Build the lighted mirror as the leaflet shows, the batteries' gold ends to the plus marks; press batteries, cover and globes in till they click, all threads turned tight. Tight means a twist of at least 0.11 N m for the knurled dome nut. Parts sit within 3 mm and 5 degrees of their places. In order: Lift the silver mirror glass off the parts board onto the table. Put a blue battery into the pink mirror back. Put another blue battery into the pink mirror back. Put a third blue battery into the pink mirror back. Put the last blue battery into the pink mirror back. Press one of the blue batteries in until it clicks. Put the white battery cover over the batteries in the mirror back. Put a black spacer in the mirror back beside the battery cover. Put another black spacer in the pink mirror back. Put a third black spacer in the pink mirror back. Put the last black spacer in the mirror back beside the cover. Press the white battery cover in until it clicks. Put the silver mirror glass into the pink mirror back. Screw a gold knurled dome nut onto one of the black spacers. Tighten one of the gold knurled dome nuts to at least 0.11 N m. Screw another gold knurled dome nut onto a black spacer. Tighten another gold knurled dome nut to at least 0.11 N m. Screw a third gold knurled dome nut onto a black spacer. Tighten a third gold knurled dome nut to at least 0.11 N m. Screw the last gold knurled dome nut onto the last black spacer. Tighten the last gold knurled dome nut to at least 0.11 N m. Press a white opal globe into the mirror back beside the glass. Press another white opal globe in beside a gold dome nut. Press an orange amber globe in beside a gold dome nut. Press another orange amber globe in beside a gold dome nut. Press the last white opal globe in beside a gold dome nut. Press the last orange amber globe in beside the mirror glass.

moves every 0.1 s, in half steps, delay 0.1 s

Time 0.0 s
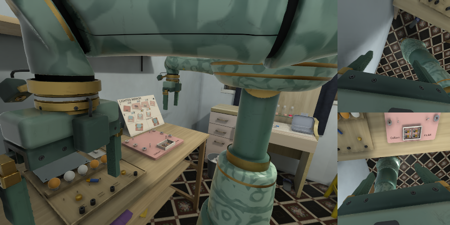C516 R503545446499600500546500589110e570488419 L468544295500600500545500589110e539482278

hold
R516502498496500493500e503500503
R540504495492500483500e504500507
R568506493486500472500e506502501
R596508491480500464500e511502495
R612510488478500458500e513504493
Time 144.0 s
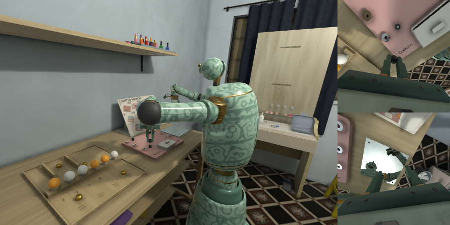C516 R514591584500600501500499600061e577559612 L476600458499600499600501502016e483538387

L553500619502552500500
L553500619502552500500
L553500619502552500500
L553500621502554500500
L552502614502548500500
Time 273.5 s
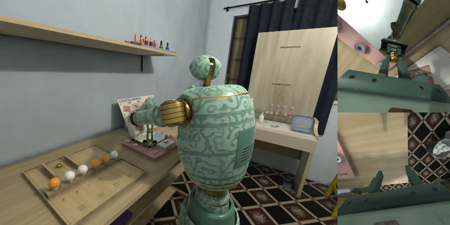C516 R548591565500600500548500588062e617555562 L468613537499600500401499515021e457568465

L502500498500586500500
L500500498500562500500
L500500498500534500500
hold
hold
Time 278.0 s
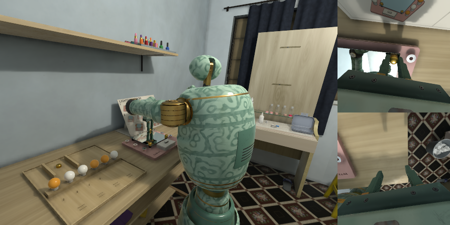C516 R548591565500600500548500588062e617555562 L467613536499600500576500565022e452552465

L500498500500614500500
L500498500500614500500
L500498500502614500500
L500498500502612500500
L502498500500614500500
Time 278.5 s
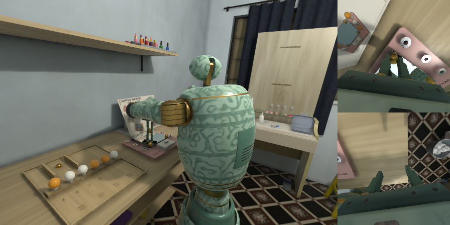C516 R548591565500600500548500588062e617555561 L467613536499600500595501467022e452557465

L502498500500614502500
L502498500500614500500
L502498500500612500500
L502498500500614500500
L502498498502614500500
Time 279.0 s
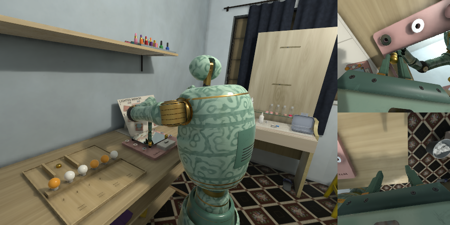C516 R548591565500600500548500588062e617555562 L467613536499600500520500402022e454561465

L502498498502614500500
L502498498500612500500
L502498498500614500500
L502498498500612500500
L500498498500612500500
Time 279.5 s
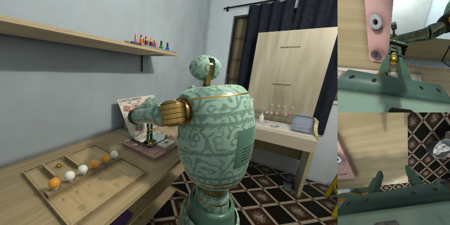C516 R548592565500600500548500588062e617555562 L467613536499600500432500426022e455566464

L500498498500614500500
L500498498500614500500
L500498498500614500500
L500498498502610500500
L500498498502590500500
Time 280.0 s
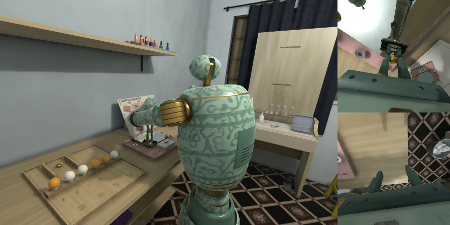C516 R548592565500600500548500588062e617555561 L468613536499600500405499531022e457569465

L500498498500564500500
L500498498500536502500
hold
hold
hold
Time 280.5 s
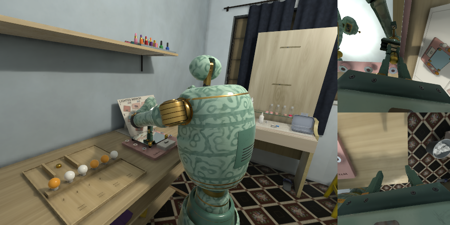C516 R548592565500600500548500588062e617555561 L468613536500600501432499574022e458571464

L500498498500476500510
L500498498500450500508
L500498498500420500500
L502500500500398500500
L502500500500390500500
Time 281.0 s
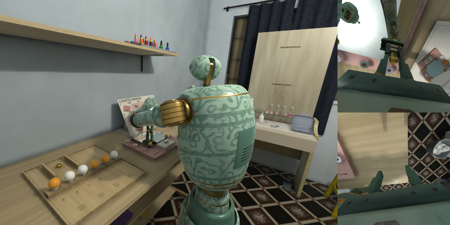C516 R548591565500600500548500588062e617555562 L467613536500600501412499547030e457570464

L502498500500388500500
L500498498500386500500
L500498498500386500500
L500498500500388500500
L502498500500388498500
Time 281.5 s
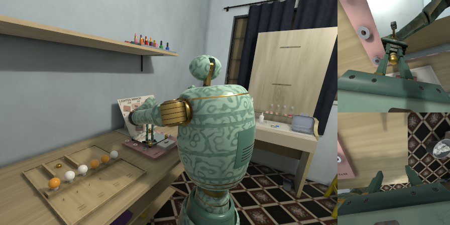C516 R548592565500600500548500588062e617555562 L467613536499600501414499448030e455566464

L502498500500386498500
L500498498500386500500
L500500498500386500500
L500498500500388500500
L502498500500386500500
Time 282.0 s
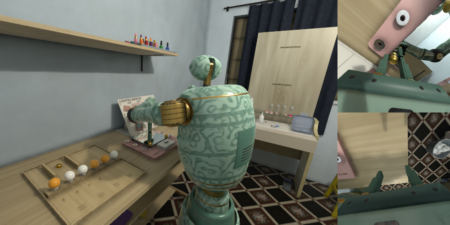C516 R548591565500600500548500588062e617555562 L467613536499600501491501400030e454563464

L502498500500388500500
L502498498500388498500
L500500498500388498500
L500498500500386500500
L500498500500386500500
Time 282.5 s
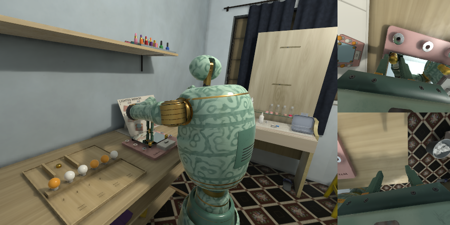C516 R548591565500600500548500588062e617555562 L468613536499600501581501442030e452558464

L500498500500388500500e496474501
L502500498500386500500
L500498498500388500500
L502498500500388498500
L500498500500388498500
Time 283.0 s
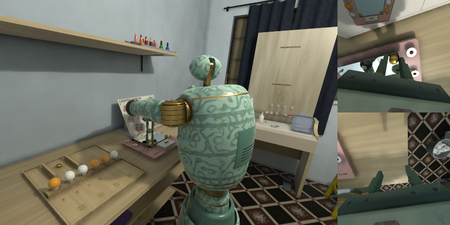C516 R548591565500600500548500588062e617555561 L468613536499600500586501550030e452552465

L502498498500386500500
L502498498500386500500
L500498500500392500493
L500500500500410500500
L500500500500438500493
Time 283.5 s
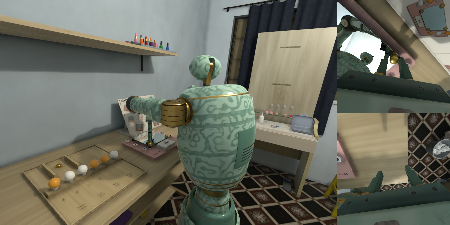C516 R548591565500600500548500588062e617555561 L468613536499600500502500600023e452547466

L502498500502488500500
L502498498502536500493
L502498498500576500500
L502498498500600500500
L502498500500612500500
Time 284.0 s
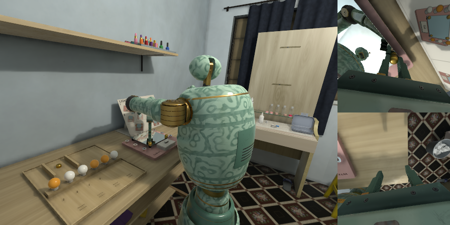C516 R548592565500600500548500588062e617555562 L467613536499600501495499600022e452547466

L502498500500614500500
L502498500500616500500
L502498498500614500500
L502498498500616500500
L502498498500614500500
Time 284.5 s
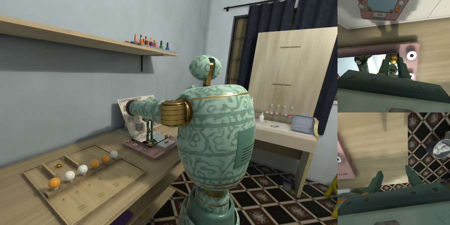C516 R548592565500600500548500588062e617555562 L467613536499600500588500548022e452553465

L502498500500614500500
L502498500500614500500e502512498
L502498500502616500500
L502498498502614500500
L502498498500614500500
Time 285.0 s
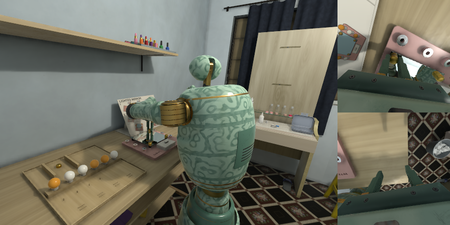C516 R548592565500600500548500588062e617555562 L467613536499600500586501448022e452558465

L502498498500612500500
L502498500500614500500
L502498500500614500500
L502498498500614500500
L502498498500612500500
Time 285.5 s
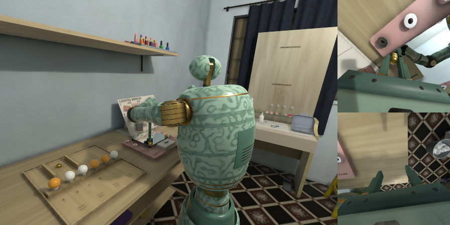C516 R548591565500600500548500588062e617555562 L467613536499600500498500400022e454562465

L502498498500614500500
L502498498502614500500
L500498498502614500500
L500498498500614500500
L500498498500612500500
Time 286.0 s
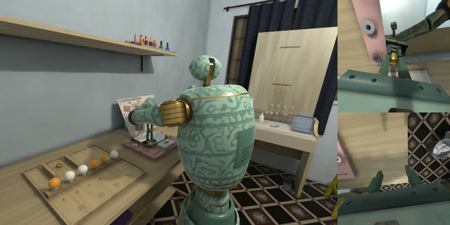C516 R548592565500600500548500588062e617555562 L468613536499600501418500442022e455567464

L502498498500614500500
L502498498500614500500
L500498498500608500500
L500498498500592500500
L500498498500566500500
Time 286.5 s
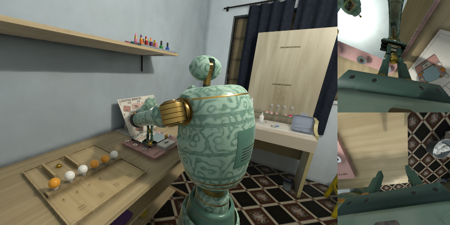C516 R548592565500600500548500588062e617555562 L468613536499600500409499540022e457570465

L500498498500536500500
hold
hold
hold
L500498498500476500510
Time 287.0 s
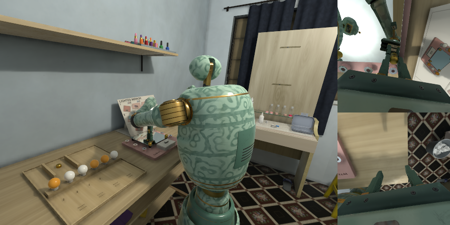C516 R548592565500600500548500588062e617555562 L468613536499600500432499574022e458571465

L500498498500450500508
L502498500502420500500
L502500500500400500500
L500500500500390500500
L500498500500386500500
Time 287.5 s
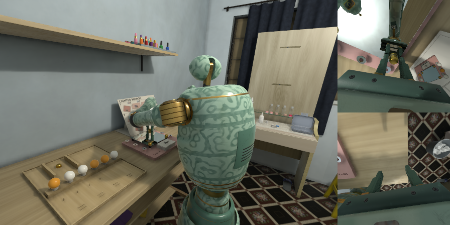C516 R548592565500600500548500588062e617555562 L468613536499600501404499529030e457569464

L502498498500386500500
L502498498500386500500
L500498500500388500500
L500498500500388500500
L500498500500388500500
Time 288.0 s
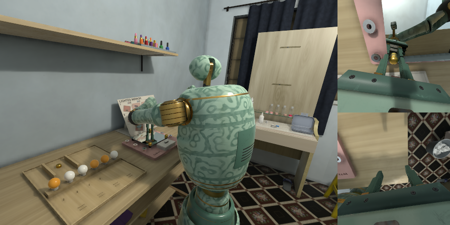C516 R548591565500600500548500588062e617555562 L468613536499600501427500432030e455566464

L502498498500386500500
L502500498500386500500
L500498500500386500500
L500498500500388500500
L502498500502388500500
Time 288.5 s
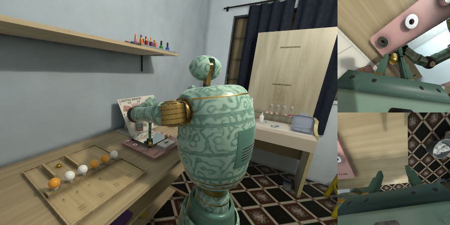C516 R548591565500600500548500588062e617555562 L468613536499600500512501401030e454562465

L502500498502386500500
L500500498500386498500
L500498500500386498500
L502498500500386498500
L500498498500386500500
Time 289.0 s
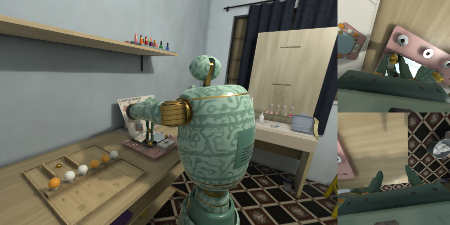C516 R548591565500600500548500588062e617555562 L468613536499600501595501469030e452558465

L500498498500386500500
L500498500500388500500
L502498500500386500500
L502498500500386498500
L500498498500388498500e498472502
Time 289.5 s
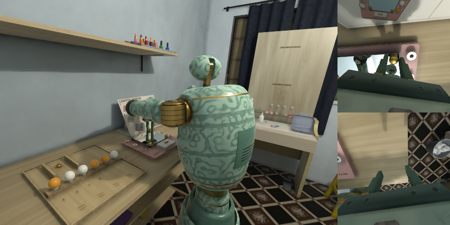C516 R548591565500600500548500588062e617555562 L468613536499600501581500559030e452553465

L500498498500388500500
L502498500500392500493
L502500500500410500500
L500498498500436500493
L500498498500488500500
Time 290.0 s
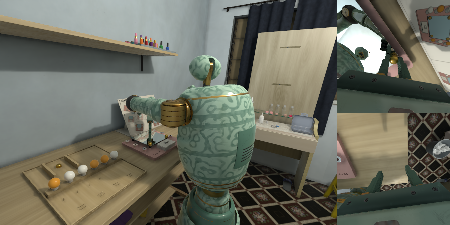C516 R548591565500600500548500588062e617555562 L468613536499600500487500599023e452546466

L500498498500536500493
L500498498500576500500
L500498498500600500500
L500498500502612500500
L500498500502614500500
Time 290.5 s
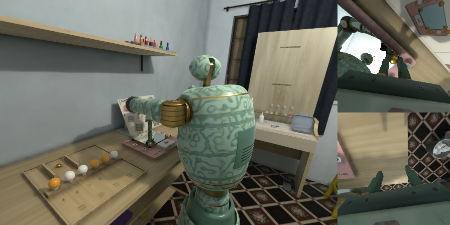C516 R548592565500600500548500588062e617555562 L468613536499600500523500597022e452549466

L500498500500612500500
L500498500500614500500
L500498500502612500500
L500498500502612500500
L500498500500612500500
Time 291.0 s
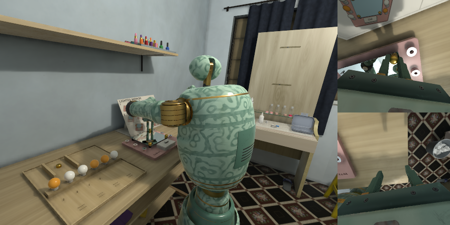C516 R548591565500600500548500588062e617555562 L468613536499600500596500528022e452555465

L500498500500614500500
L502498500502614500500
L502498500502614500500
L502498500500612500500
L502498500500614500500
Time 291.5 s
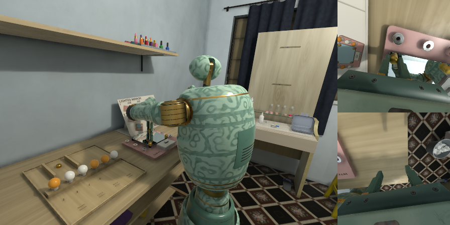C516 R548592565500600500548500588062e617555562 L467613536499600500573501432022e453560464

L502498500500612500500
L502498500502614500500
L502498500502614500500
L502498500500614500500
L502498498500612500500
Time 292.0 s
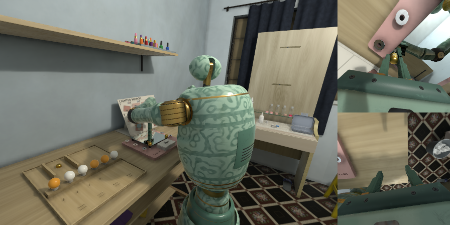C516 R548592565500600500548500588062e617555562 L467613536499600500488500401022e454564464

L502498498502614500500
L502498498502614500500
L502498498500612500500
L502498498500612500500
L502498498500614500500
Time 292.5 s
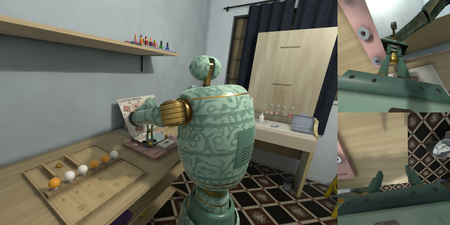C516 R548592565500600500548500588062e617555562 L467613536499600500405500470022e456568465

L502498498500614500500
L500498498500608500500
L500498498500590500500
L500498498500566500500
L500498498500536500500
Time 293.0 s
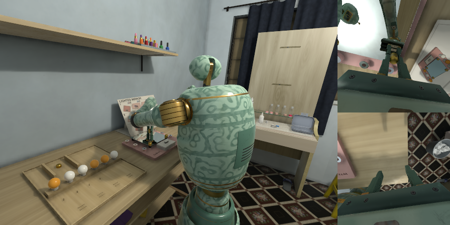C516 R548592565500600500548500588062e617555562 L468613536499600500421499562022e458571465

hold
L500498498500502500500
hold
L500498498500496500510
L500498498500478500508
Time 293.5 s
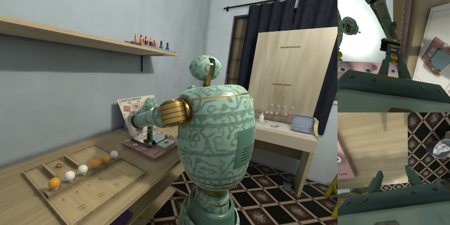C516 R548592565500600500548500588062e617555562 L468613536499600500432499574022e459571465

L502498498502454500500
L502498500500424500500
L500500500500402500500
L500500500500392500500
L500498498500390500500
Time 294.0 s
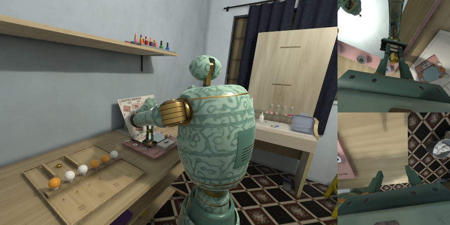C516 R548591565500600500548500588062e617555562 L468613536499600500405499530030e457570465

L500498498500390500500
L502498500500392500500
L502498500500390500500
L500498500500390500500
L500500498500390500500
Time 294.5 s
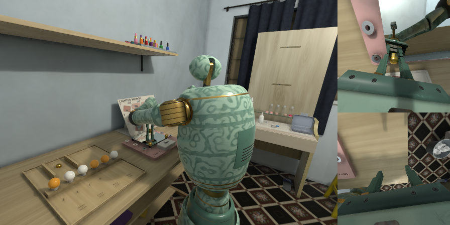C516 R548592565500600500548500588062e617555562 L468613536499600500424500435030e455566465

L500498498500390500500
L502498500500390500500
L502498500502392500500
L500498500500390500500
L500498498500390498500
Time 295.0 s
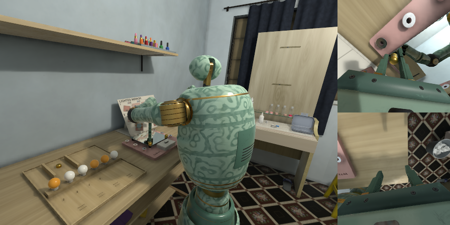C516 R548591565500600500548500588062e617555562 L468613536499600500504501400030e454563464

L502498500500388498500
L502500498500390500500
L500500498500390500500
L500498500500390500500
L500498500500390500500
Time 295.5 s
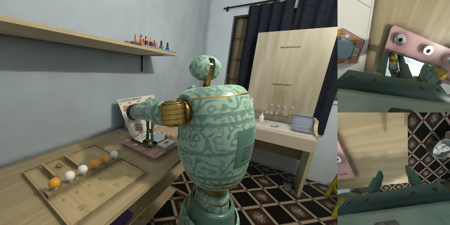C516 R548591565500600500548500588062e617555562 L468614536499600501592501460030e452559464

L502498500500394500493
L502498498500412498500e496478501
L502498498500440498493
L502498500500488500500
L502498500500532500500
